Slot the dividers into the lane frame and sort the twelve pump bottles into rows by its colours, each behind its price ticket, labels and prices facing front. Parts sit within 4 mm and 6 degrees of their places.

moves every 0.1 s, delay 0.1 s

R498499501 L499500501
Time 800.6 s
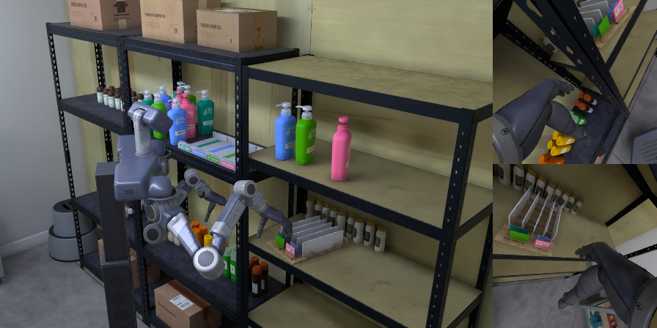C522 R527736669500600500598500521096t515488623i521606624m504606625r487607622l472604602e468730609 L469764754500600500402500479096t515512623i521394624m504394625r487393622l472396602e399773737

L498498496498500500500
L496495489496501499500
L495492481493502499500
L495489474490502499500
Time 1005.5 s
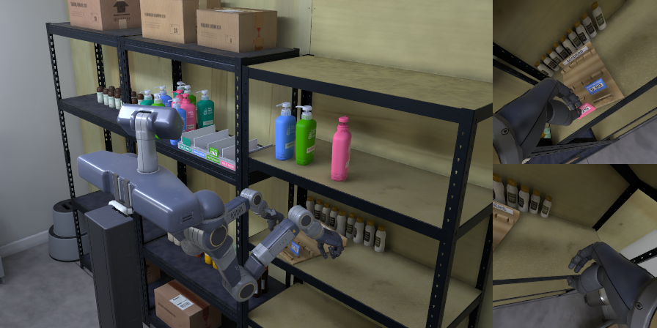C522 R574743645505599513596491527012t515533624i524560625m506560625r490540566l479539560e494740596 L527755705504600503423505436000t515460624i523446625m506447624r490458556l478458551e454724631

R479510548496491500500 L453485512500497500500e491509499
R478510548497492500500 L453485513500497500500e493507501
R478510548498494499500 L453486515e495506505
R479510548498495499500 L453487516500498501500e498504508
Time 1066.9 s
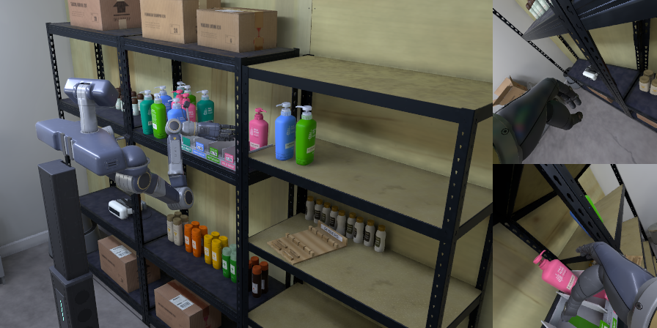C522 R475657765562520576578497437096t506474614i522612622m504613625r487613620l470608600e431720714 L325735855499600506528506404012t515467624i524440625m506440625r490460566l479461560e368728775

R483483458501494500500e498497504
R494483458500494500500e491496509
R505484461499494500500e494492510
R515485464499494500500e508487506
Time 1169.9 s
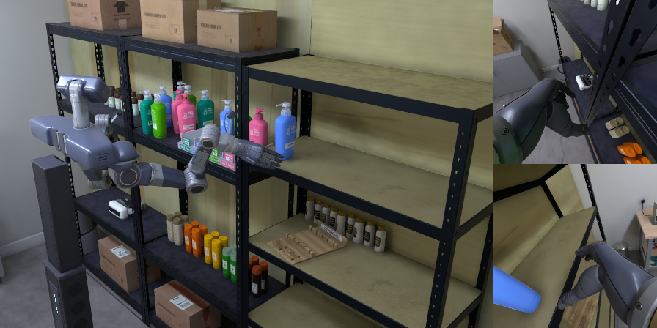C522 R519659688562548562571500429096t515488623i521606624m504606626r488606622l472605602e446698714 L326720884545585527566489426042t515493625i515414625m506457574r490460566l479460560e321735801

B497523500
B498516500
B499510500
hold
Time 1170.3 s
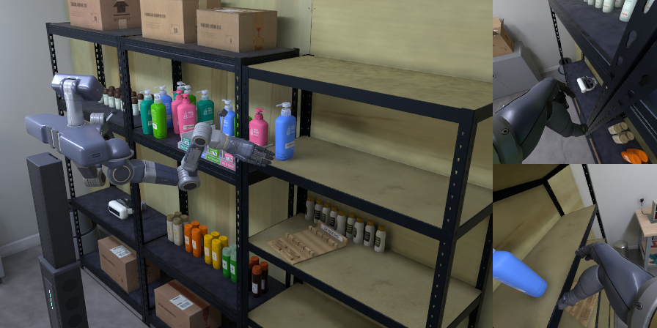C522 R513660693562548562571500429096t515488623i521606624m504606626r488606622l472605602e440698719 L320720889545585527566489426042t515493625i515414625m506457574r490460566l479460560e315735806

hold
R500501498
R494500505 L499499498
R487499514
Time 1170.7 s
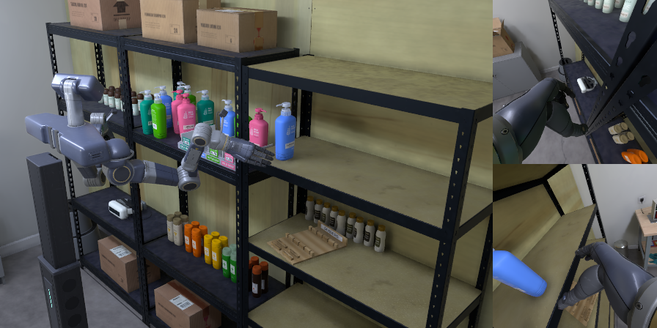C522 R513660693562548562571500429096t515488623i521606624m504606626r488606622l472605602e439699720 L321720888545585527566489426042t515493625i515414625m506457574r490460566l479460560e315735806

R480498523 L496500500
R475498530
R472499534
R470500537500499500500
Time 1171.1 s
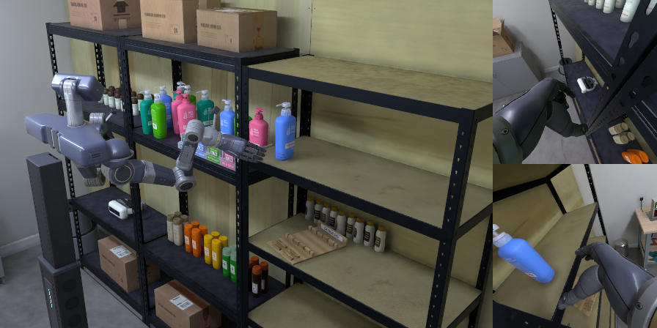C522 R503660706562548562570500429096t515488623i521606624m504606626r488606622l472605602e432702728 L320720888545585527566489426042t515493625i515414625m506457574r490460566l479460560e315735806

R469500539500498500500
R469500539
R469500539501498500500
R469499539501496500500
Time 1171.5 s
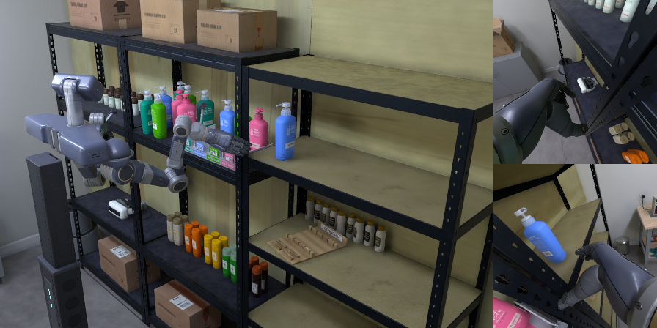C522 R489660725561547563572500430096t515488623i521606624m504606626r488606622l472605602e421708736 L320720888545585527566489426042t515493625i515414625m506457574r490460566l479460560e315735806

R469499540500496500500
R470500539500496500500
R470500539500494500500
R471500540501493500500
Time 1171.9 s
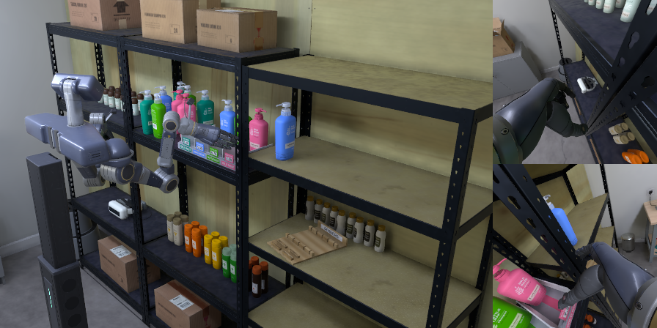C522 R475660744557547567577500436096t515488623i521606624m504606626r488606622l472605602e410711741 L320720889545585527566489426042t515493625i515414625m506457574r490460566l479460560e315735806

R472500540501492500500
R472500539501491500500
R472499539501491499500
R472499540501490499500
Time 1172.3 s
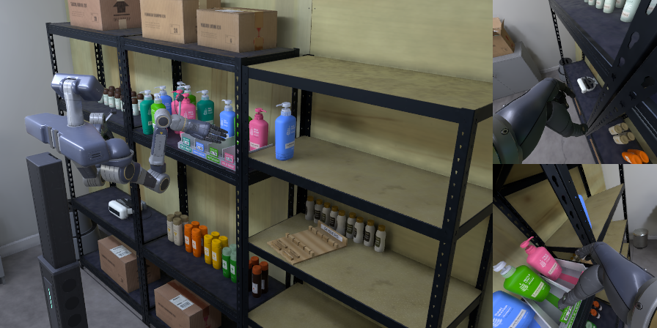C522 R463660763548546575584500446096t515488623i521606624m504606626r488606622l472605602e400713744 L320720889545585527566489426042t515493625i515414625m506457574r490460566l479460560e315735806

R472500540500489499500
R473500540500488500500
R474500540501488500500
R474499539501488499500
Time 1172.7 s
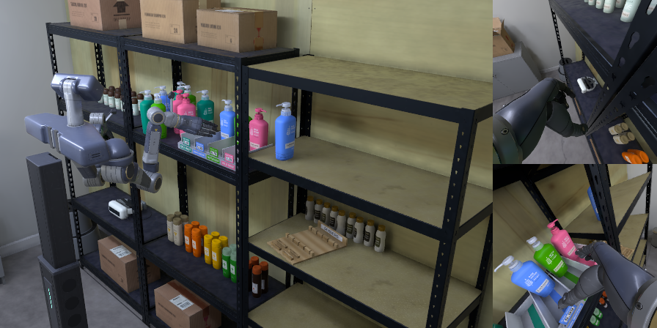C522 R450660782535545582592499461096t515488623i521606624m504606626r488606622l472605602e392714746 L320720889545585527566489426042t515493625i515414625m506457574r490460566l479460560e315735806

R473499539501487499500
R473500540501486499500
R474501541502486500500
R475502541502486500500
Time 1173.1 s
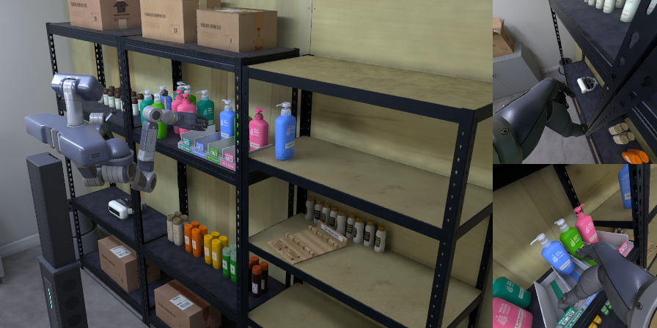C522 R438660802518544588598499481096t515488623i521606624m504606626r488606622l472605602e387714747 L320720889545585527566489426042t515493625i515414625m506457574r490460566l479460560e315735806

R475504540503486500500
R475506540504485500500
R476508540504485501500
R476510540505485501500
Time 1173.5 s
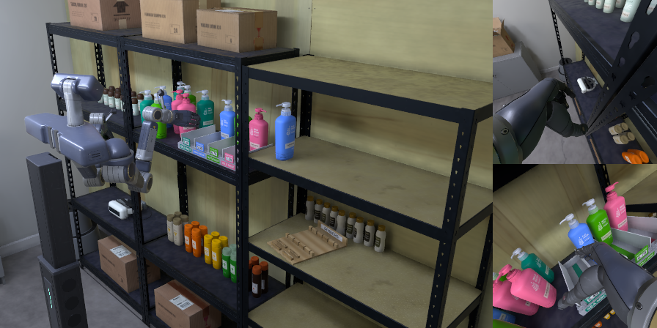C522 R426663821497539592600499503096t515488623i521606624m504606626r488606622l472604602e383715747 L320720889545585527566489426042t515493625i515414625m506457574r490460566l479460560e315735806

R477512540506485501500
R478514539507485502500
R480515538507486502500
R482515536507487502500
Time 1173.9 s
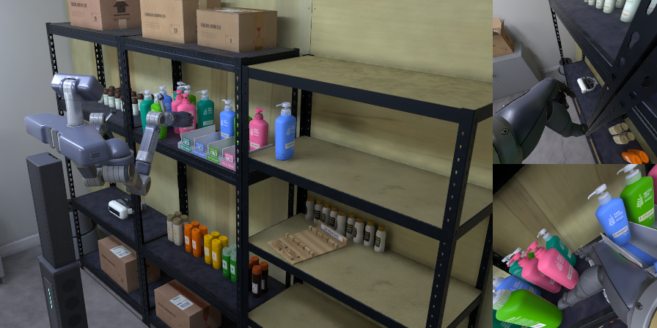C522 R415669840475531592597500526096t515488623i521606624m504606626r488606622l472604602e382718745 L320720889545585527566489426042t515493625i515414625m506457574r490460566l479460560e315735806

R486513530506488502500
R491510524505490502500
R500506517503494501500
R510503510502497500500
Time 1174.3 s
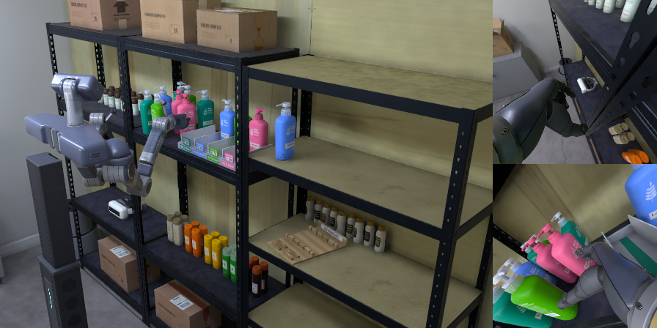C522 R410673853461523589592501540096t515488623i521606624m504606626r488606622l472604602e384718745 L320720889545585527566489426042t515493625i515414625m506457574r490460566l479460560e315735806

R521501507
R528500506
R531499506
R530500506
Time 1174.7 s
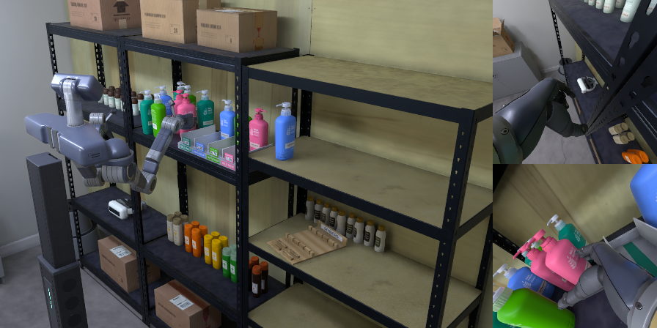C522 R421674857460523589591500541096t515488623i521605624m504606626r488606622l472604602e390714746 L320720889545585527566489426042t515493625i515414625m506457574r490460566l479460560e315735806

R524499504
R517499501
R509498499
hold
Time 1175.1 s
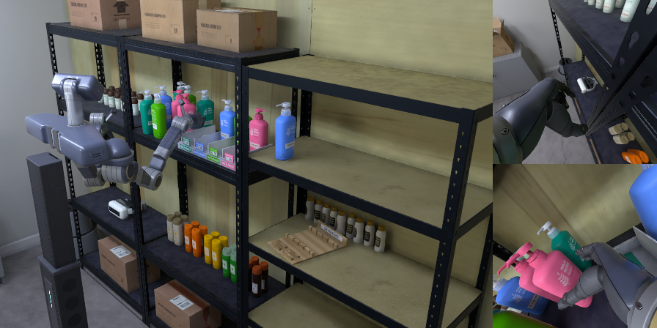C522 R430674858460523589591500541096t515488623i521605624m504606626r488606622l472604602e394711747 L320720889545585527566489426042t515493625i515414625m506457574r490460566l479460560e315735806

hold
hold
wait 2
R500500497 L501498498
hold
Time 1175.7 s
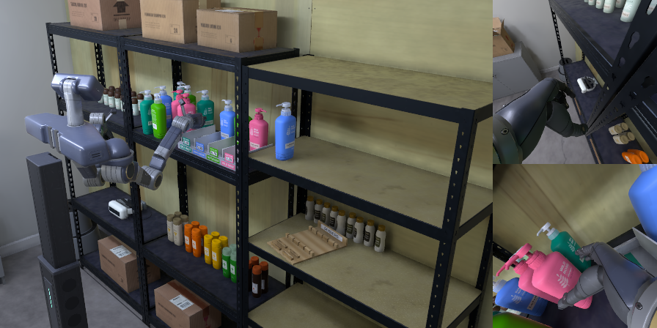C522 R430674859460523589591500541096t515488623i521605624m504606626r488606622l472604602e394711747 L320720889545585527566489426042t515493625i515414625m506457574r490460566l479460560e315735806

hold
hold
R497498504 L500499498
R493498510
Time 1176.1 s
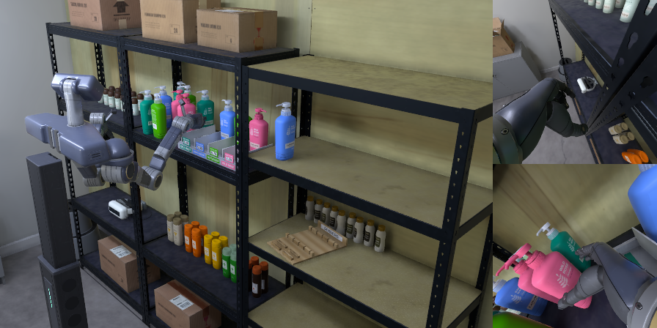C522 R429674859460523589591500541096t515488623i521605624m504606626r488606622l472604602e394711748 L320720888545585527566489426042t515493625i515414625m506457574r490460566l479460560e315735806

R491498514
R491498515
R492498513
R493498510
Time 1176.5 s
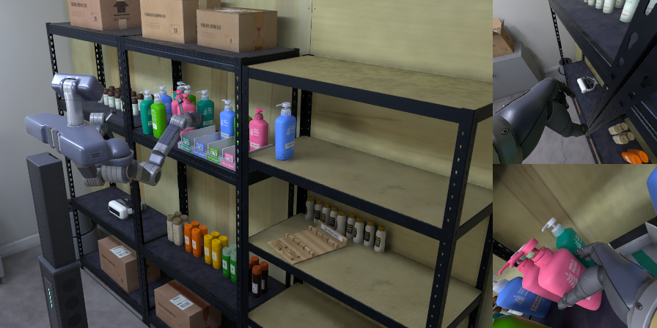C522 R425673867460523589591500541096t515488623i521605624m504606626r488606622l472604602e393706750 L320720889545585527566489426042t515493625i515414625m506457574r490460566l479460560e315735806

R495499507
R497499505501500500500
R498499502
hold
